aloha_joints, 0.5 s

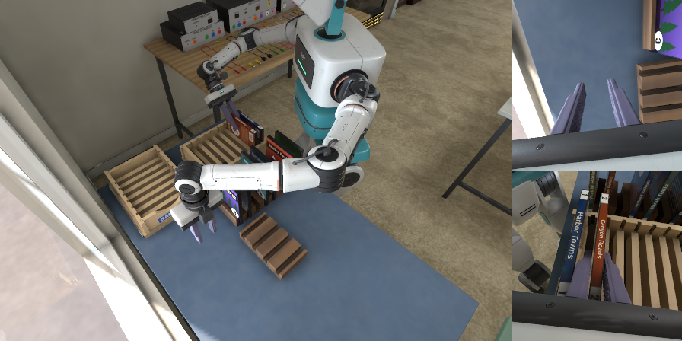R joints 59 43 -69 95 -67 78 -78, 374 -64 876, -38 63 -68, 85 52 0, 18. L joints 99 55 -104 69 -83 86 -46, 538 440 928, 0 0 -100, -85 -52 0, 38. Torso joints 354. Base. Camera 460 867 1693, -11 -63 -77, -98 18 -1
[1.729, 0.966, -1.807, 1.198, -1.449, 1.505, -0.806, 0.30, 1.022, 0.744, -1.212, 1.659, -1.164, 1.360, -1.363, 0.14, 0.354, 0.000, 0.000, 0.000]

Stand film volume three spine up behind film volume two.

[1.729, 0.966, -1.807, 1.198, -1.449, 1.505, -0.806, 0.30, 1.082, 0.759, -1.223, 1.692, -1.125, 1.369, -1.322, 0.14, 0.354, 0.000, 0.000, 0.000]
